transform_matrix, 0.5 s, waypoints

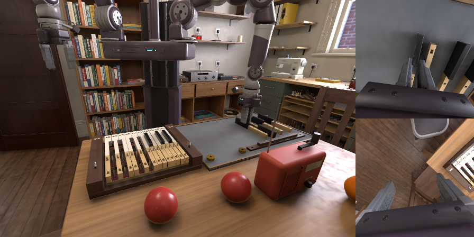R 347 -219 297, 0 0 -100, 0 100 0, 94. L 59 508 47, 0 -1 -100, -62 78 -1, 17. Base. Camera 861 391 341, -90 -25 -36, -27 96 1
right matrix: -1.000 0.000 -0.001 0.347 0.000 1.000 -0.002 -0.219 0.001 -0.002 -1.000 0.297; gripper: 0.094
left matrix: -0.783 -0.622 0.002 0.059 -0.622 0.783 -0.008 0.508 0.004 -0.007 -1.000 0.047; gripper: 0.017
base: 0.000 0.000 0.000

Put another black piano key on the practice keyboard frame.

right matrix: -1.000 0.000 -0.001 0.347 0.000 1.000 -0.001 -0.219 0.001 -0.001 -1.000 0.296
left matrix: -0.786 -0.619 -0.007 0.059 -0.619 0.786 -0.007 0.508 0.010 -0.001 -1.000 0.042
base: 0.000 0.000 -0.001
